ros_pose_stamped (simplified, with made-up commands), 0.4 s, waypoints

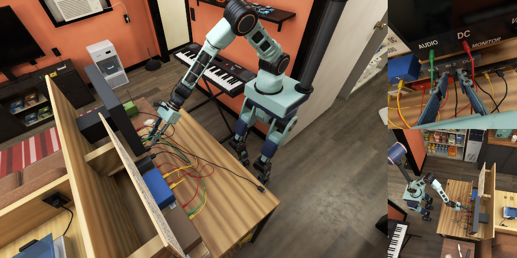R 692 -130 207, 78 -1 -63, -1 -100 0, 29. Base. Camera 800 487 889, -32 -58 -74, -80 59 -11
pose: {position: {x: 0.6918, y: -0.1298, z: 0.2072}, orientation: {x: 0.903, y: -0.003, z: 0.429, w: 0.003}}
gripper: {position: 0.0289}
base: {forward: 0.0000, left: 0.0000, turn_left: 0.000}

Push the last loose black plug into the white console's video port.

pose: {position: {x: 0.6052, y: -0.1375, z: 0.2866}, orientation: {x: 0.907, y: -0.004, z: 0.420, w: 0.003}}
